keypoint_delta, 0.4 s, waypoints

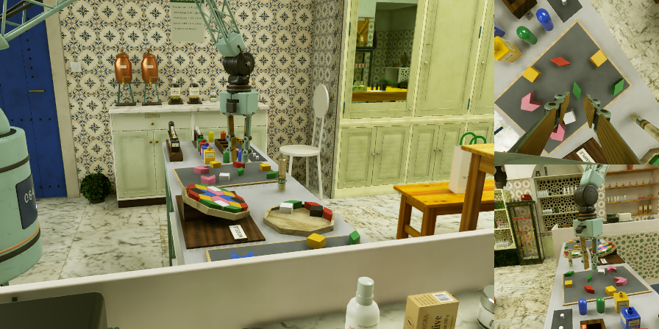R -29 371 1436, 0 100 -1, 85 -1 -52, 39. Camera 1204, 0 27 96, 100 -1 0

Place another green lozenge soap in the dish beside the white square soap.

R500539499500499504500500504
